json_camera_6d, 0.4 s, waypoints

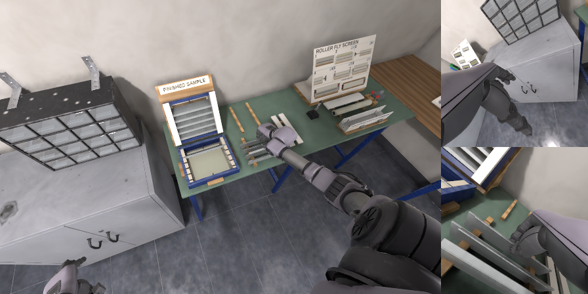R 210 -44 1022, -4 42 91, -39 -84 37, 0, tips 15 38 125, 21 54 126, 5 53 127, -11 40 66, -27 38 59. L -378 378 555, 0 53 85, 74 57 -35, 96, tips 15 12 123, 26 -105 124, 5 -106 125, -16 -106 122, -40 -102 103. Base. Head -48 58. Camera 887, 0 -53 -85
{"right": {"position": [0.210, -0.044, 1.022], "rotation": [-0.922, 0.332, -0.200, -0.385, -0.844, 0.373], "gripper": 0.000, "thumb": [0.015, 0.038, 0.125], "index": [0.021, 0.054, 0.126], "middle": [0.005, 0.053, 0.127], "ring": [-0.011, 0.040, 0.066], "little": [-0.027, 0.038, 0.059]}, "left": {"position": [-0.378, 0.378, 0.555], "rotation": [0.669, -0.630, 0.394, 0.743, 0.568, -0.354], "gripper": 0.096, "thumb": [0.015, 0.012, 0.123], "index": [0.026, -0.105, 0.124], "middle": [0.005, -0.106, 0.125], "ring": [-0.016, -0.106, 0.122], "little": [-0.040, -0.102, 0.103]}, "base": [0.000, 0.000, 0.000], "head": [-0.838, 1.013]}

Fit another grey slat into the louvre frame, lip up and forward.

{"right": {"position": [0.210, -0.058, 0.999], "rotation": [-0.925, 0.324, -0.199, -0.377, -0.845, 0.378], "gripper": 0.000, "thumb": [0.018, 0.064, 0.113], "index": [0.020, 0.042, 0.120], "middle": [0.005, 0.041, 0.119], "ring": [-0.011, 0.040, 0.062], "little": [-0.027, 0.038, 0.056]}, "left": {"position": [-0.378, 0.378, 0.555], "rotation": [0.669, -0.630, 0.394, 0.743, 0.568, -0.354], "gripper": 0.096, "thumb": [0.015, 0.012, 0.123], "index": [0.026, -0.105, 0.124], "middle": [0.005, -0.106, 0.125], "ring": [-0.016, -0.106, 0.122], "little": [-0.040, -0.102, 0.103]}, "base": [0.000, 0.000, 0.000], "head": [-0.821, 1.015]}
